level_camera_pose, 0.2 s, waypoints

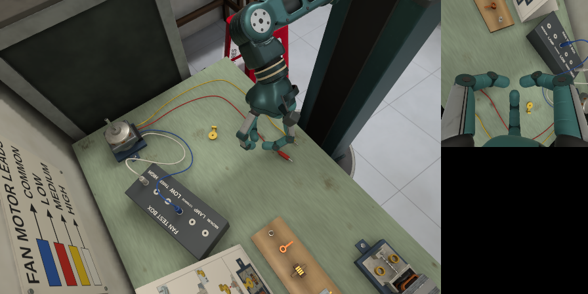R 29 509 266, -27 84 -47, -93 -10 35, 20, tips 0 -18 136, 16 9 137, -16 9 137. Base. Camera 623, -9 88 46, 100 10 0
R507627317473584453407490535020t500500500i500500500m500500500 B500500500

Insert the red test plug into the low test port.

R520639324511591461427534560021i500500499m499500500 B501500500
